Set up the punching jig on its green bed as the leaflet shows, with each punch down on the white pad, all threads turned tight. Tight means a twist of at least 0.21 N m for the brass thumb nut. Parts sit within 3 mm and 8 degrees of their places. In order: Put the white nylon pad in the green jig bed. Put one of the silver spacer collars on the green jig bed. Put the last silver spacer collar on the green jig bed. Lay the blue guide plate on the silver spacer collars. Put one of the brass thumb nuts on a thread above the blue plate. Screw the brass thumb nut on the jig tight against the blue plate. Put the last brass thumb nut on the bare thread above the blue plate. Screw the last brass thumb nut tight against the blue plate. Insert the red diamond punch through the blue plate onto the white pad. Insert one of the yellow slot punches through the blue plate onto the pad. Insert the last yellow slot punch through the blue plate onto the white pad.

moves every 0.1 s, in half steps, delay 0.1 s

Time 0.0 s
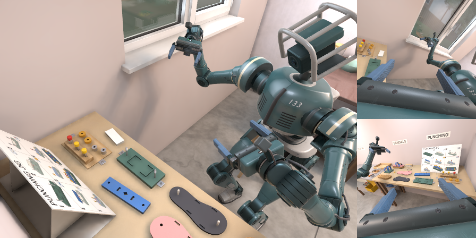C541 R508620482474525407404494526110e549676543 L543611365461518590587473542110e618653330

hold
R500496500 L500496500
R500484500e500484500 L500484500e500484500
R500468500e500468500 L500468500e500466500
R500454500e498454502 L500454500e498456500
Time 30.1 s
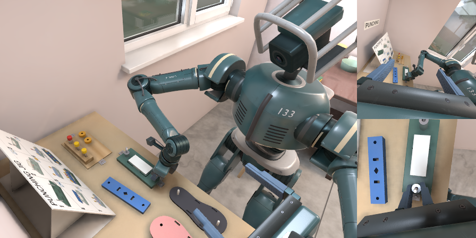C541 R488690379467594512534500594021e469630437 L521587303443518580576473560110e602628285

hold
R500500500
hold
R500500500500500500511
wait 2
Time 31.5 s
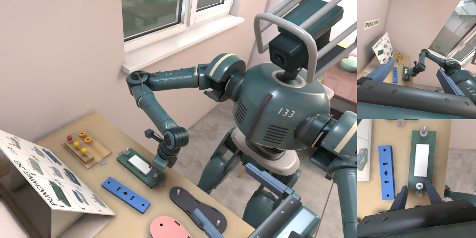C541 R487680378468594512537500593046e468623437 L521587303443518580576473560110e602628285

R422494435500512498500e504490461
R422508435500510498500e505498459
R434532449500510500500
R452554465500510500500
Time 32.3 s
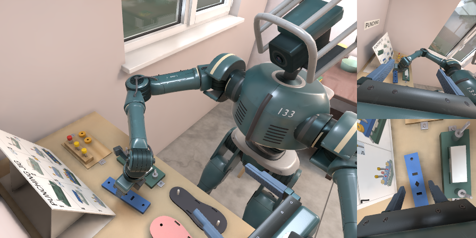C541 R464685360472594517551500586060e469623425 L521587303443518580576473560110e602628285

R500502500
hold
hold
hold
R500514500500500502497
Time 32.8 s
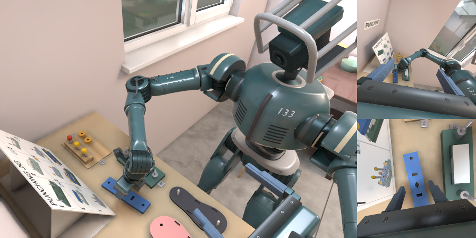C541 R464686360472594517551500586060e469624425 L521587303443518580576473560110e602628285

R500530500500500502497
R498534500
R498528500
R498524502
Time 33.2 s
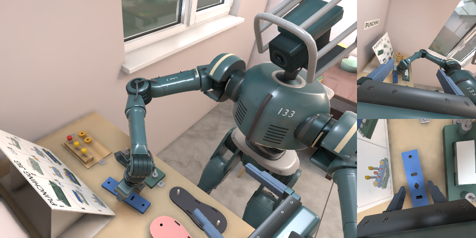C541 R463691360471594517551500586057e470626424 L521587303443518580576473560110e602628285

R498520502
R498510500
hold
hold
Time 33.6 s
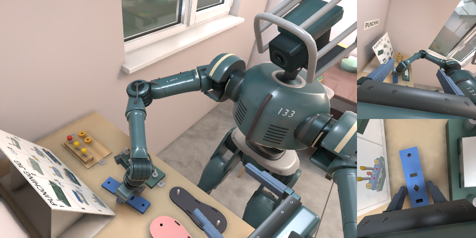C541 R463695361471594517551500586057e470628424 L521587303443518580576473560110e602628285

R500500500500500500460
R500500500500500500460
R500500500500500500460
R500500500500500500460
R500500500500500500490
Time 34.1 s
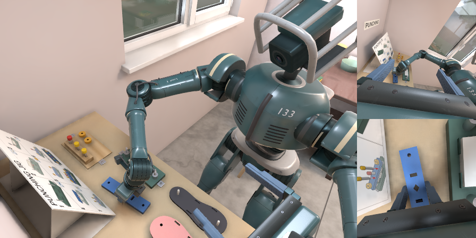C541 R463695361471594517551500586044e470628424 L521587303443518580576473560110e602628285

R500500500500500500490
R500496500500502500490
R500476500
R500448500500502502500
R501418506500504502500
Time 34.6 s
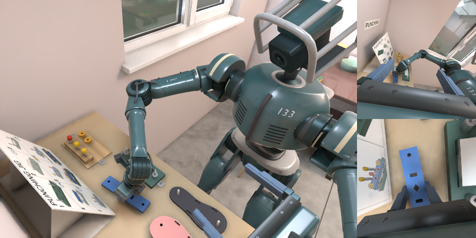C541 R463692361471594518552500585044e470627424 L521587303443518580576473560110e602628285

R506402515500508500500
R515416547500510500500
R525446578500510500500
R532474599500510500500
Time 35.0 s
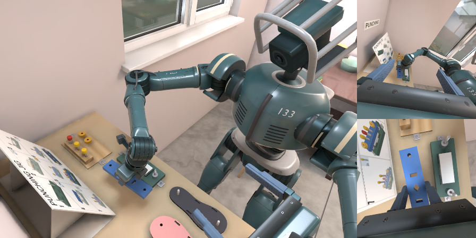C541 R465675368472594519557501582044e468620429 L521587303443518580576473560110e602628285

R534492603500510500500e496488591
R533512595500508500500
R527524577502508500500
R515520547
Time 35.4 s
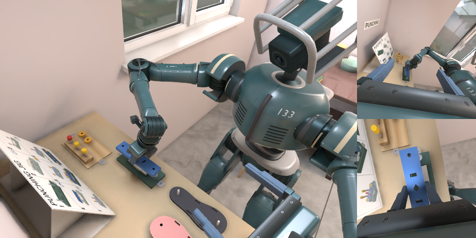C541 R472674388473594520562502578044e467618448 L521587303443518580576473560110e601628285

hold
R502500500500500500500
hold
R500500500
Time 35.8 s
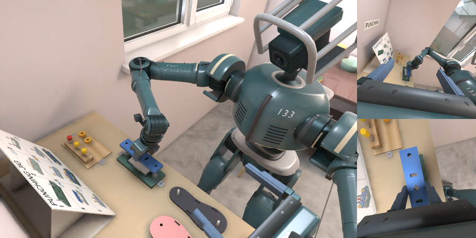C541 R473676392473594521563501577044e468619452 L521587303443518580576473560110e601628285

R498504500
R498508500502498498500
R498508500
R500508500
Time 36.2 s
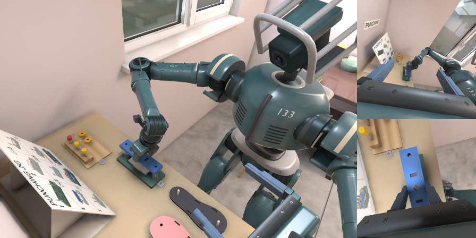C541 R473677392474594521563500578044e468619452 L521587303443518580576473560110e601628285

R500508500
R500508500
R500512500
R500516500
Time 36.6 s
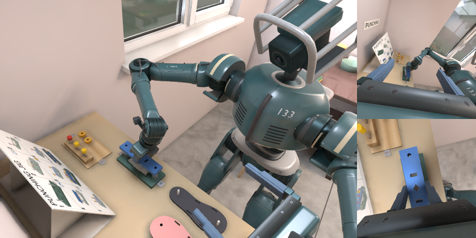C541 R473680392474594521563500578044e468620452 L521587303443518580576473560110e601628285

R500518498
R500518498
R500512500
hold
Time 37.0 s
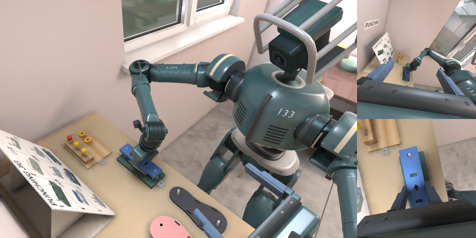C541 R473684392474594521563500578044e468622452 L521587303443518580576473560110e601628285

hold
hold
R502496500498500496500
R502492500496500496500
R500492500496500496500
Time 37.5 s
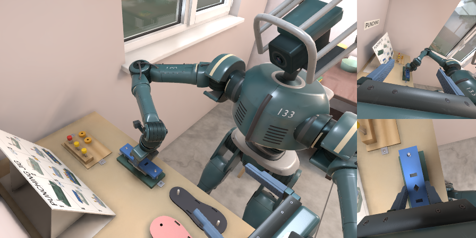C541 R473684392475595521563500578044e468622452 L521587303443518580576473560110e601628285

R500496500
R500502500
R500506500
hold
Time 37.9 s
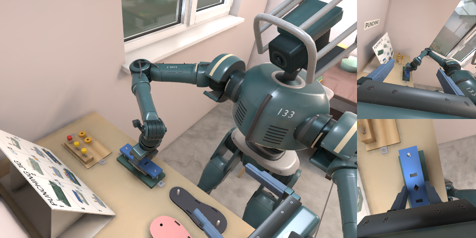C541 R473684392476595519563500578044e468622454 L521587303443518580576473560110e601628285

hold
hold
R500504500
R500512500
R500512500
